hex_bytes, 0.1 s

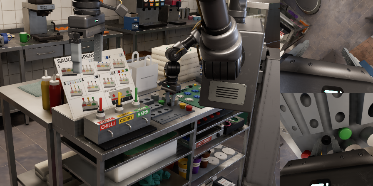R 199 716 1806, 0 100 0, -69 0 73, 30. L -124 223 825, 0 100 0, -30 0 -95, 110. Base. Camera 746, 1 34 94, 100 -3 0

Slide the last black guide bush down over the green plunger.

89E7EA71E800800800C2F800800800800800800000800800800
